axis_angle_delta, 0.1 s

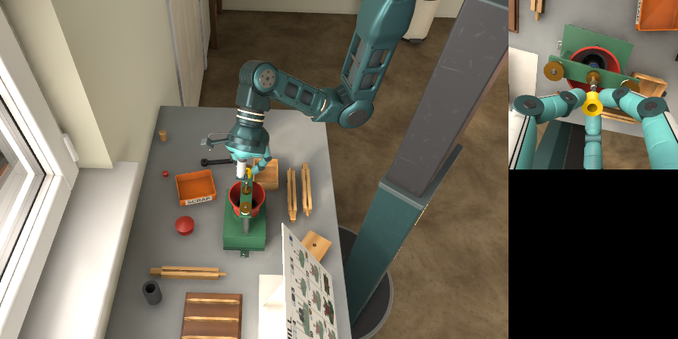R 206 263 255, 1 0 -100, 39 -92 0, 17, tips 0 -17 152, 13 8 152, -15 9 152. Base. Camera -189 758 1042, 38 -50 -78, -78 -63 3

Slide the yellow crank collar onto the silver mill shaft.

position: 0.1 0.0 -1.2; rotation: -0.88 0.48 -0.02 0.5; gripper: 0.1; thumb: 0.0 0.7 -0.3; index: -0.9 -0.6 -0.5; middle: 0.8 -0.6 -0.4
base: 0.0 0.0 0.0
